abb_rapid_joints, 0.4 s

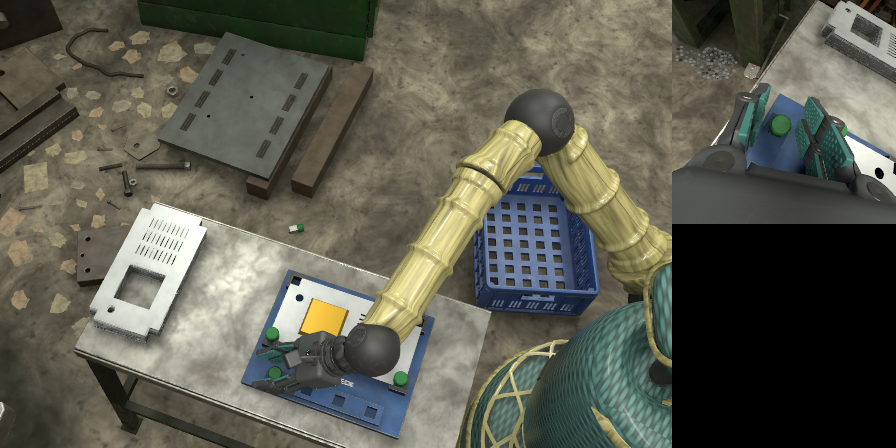R joints 134 -2 82 98 87 60 78, 604 393 681, 62 38 -69, 52 -85 0, 43. Torso joints 21. Base. Camera 311 658 1927, 26 -40 -88, -81 -58 2
MoveAbsJ [133.7,-1.9,81.8,98.1,86.5,59.7,78.4], vmax, fine, tool0;
g_MoveTo 42.7;
Set_torso [20.6];
Set_base [0.0,0.0,0.0];

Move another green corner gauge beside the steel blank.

MoveAbsJ [133.7,-1.9,81.9,98.2,86.5,59.7,78.5], vmax, fine, tool0;
g_MoveTo 2.7;
